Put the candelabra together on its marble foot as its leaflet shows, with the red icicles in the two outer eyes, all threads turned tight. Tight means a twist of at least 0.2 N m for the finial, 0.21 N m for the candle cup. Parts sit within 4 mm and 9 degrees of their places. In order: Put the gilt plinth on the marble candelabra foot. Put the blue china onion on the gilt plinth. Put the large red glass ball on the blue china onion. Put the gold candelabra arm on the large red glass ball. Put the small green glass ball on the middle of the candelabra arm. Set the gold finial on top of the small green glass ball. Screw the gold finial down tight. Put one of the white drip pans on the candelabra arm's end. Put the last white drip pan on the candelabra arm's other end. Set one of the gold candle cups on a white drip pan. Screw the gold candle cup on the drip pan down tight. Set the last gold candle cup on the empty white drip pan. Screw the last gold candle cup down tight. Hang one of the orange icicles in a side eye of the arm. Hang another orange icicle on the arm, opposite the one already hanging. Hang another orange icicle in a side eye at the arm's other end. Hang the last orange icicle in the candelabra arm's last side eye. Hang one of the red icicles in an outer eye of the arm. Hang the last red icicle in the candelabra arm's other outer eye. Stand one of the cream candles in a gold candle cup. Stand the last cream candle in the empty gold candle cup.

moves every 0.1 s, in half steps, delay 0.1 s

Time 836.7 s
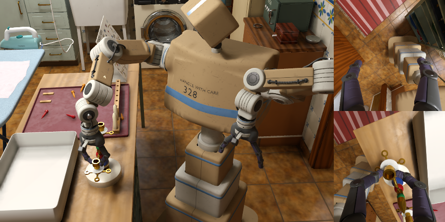C536 R431730488500600499412501548024t500480646i500520646e443645542 L561716476500600500416500554126t500575646i500426647e611627462

R501496504500614500500
R501496504500612500500
R501496504500612500500e504512491
R501498504500612500500e508504490
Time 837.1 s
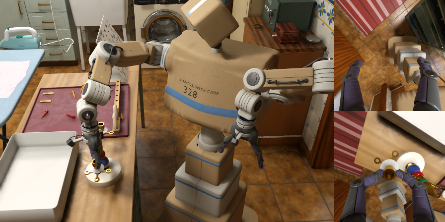C536 R431729488500600499475501597024t500480646i500520646e441649541 L561716476500600500416500554126t500575646i500426647e611627462

R501496504500614500500e508500494
R501496504500614500500e506504493
R501498504500612500500e506504493
R501498506500614500500e506502493
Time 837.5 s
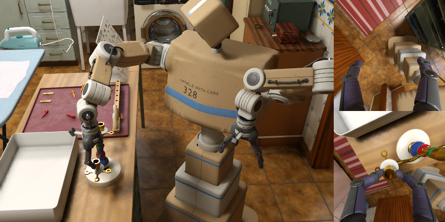C536 R431729488500600499544501590024t500480646i500520646e442649541 L561715476500600500416500554126t500575646i500426647e611627462

R501496506500614500500e508500492
R501498506500614500500e506504493
R501498506500612500500e508504490
R501498506500614500500e508504492
